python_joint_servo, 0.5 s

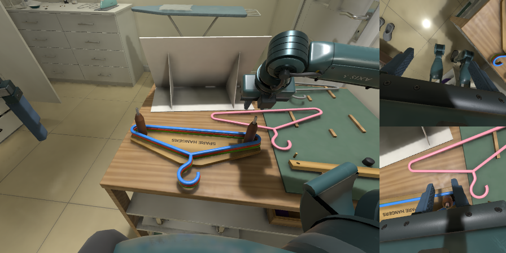R joints 119 81 -111 133 -112 90 80, 400 -370 137, 42 -29 -86, -50 -86 5, 34. L joints 122 44 -96 111 118 -97 67, 380 165 238, 0 0 -100, 0 -100 0, 110. Torso joints 259. Base. Head -24 43. Camera 105 -34 432, 67 -30 -68, -41 -91 0
right.servo_j([2.069, 1.417, -1.930, 2.326, -1.955, 1.578, 1.396])
right.gripper.move(0.034)
left.servo_j([2.137, 0.776, -1.674, 1.941, 2.054, -1.698, 1.176])
left.gripper.move(0.110)
torso.move(0.259)
base.move(0.000, 0.000, 0.000)
head.move(-0.420, 0.752)

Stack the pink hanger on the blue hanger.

right.servo_j([2.064, 1.780, -1.983, 2.279, -2.079, 1.454, 0.988])
left.servo_j([2.138, 0.775, -1.674, 1.940, 2.054, -1.699, 1.176])
head.move(-0.418, 0.752)
